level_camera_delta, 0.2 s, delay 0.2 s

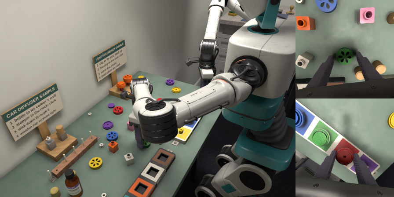R 241 678 959, 0 100 0, 4 0 100, 49. L -48 708 708, 0 100 0, 44 0 90, 64. Base. Camera 1538, -3 58 82, 100 5 0

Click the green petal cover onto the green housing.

R500515500500500500490 L500515500500500500475 B500500500
